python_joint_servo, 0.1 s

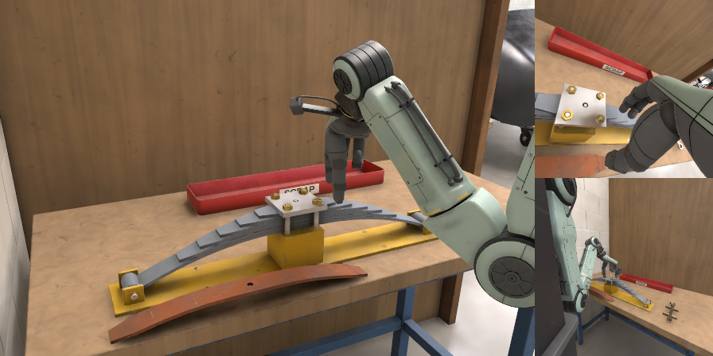R joints 2 1 139 -34 -113 37, 453 -108 188, 0 -1 -100, 50 -87 1, 73, tips 19 10 149, 31 102 150, 8 103 150, -14 48 80. Torso joints 734. Base. Camera 85 653 516, 53 -77 -35, -82 -57 0
arm.servo_j([0.031, 0.013, 2.420, -0.601, -1.978, 0.648])
arm.gripper.move(0.073)
arm.move_thumb(0.019, 0.010, 0.149)
arm.move_index(0.031, 0.102, 0.150)
arm.move_middle(0.008, 0.103, 0.150)
arm.move_ring(-0.014, 0.048, 0.080)
torso.move(0.734)
base.move(0.000, 0.000, 0.000)

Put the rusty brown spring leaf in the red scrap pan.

arm.servo_j([-0.118, 0.039, 2.400, -0.578, -1.977, 0.639])
arm.gripper.move(0.074)
arm.move_index(0.031, 0.103, 0.150)
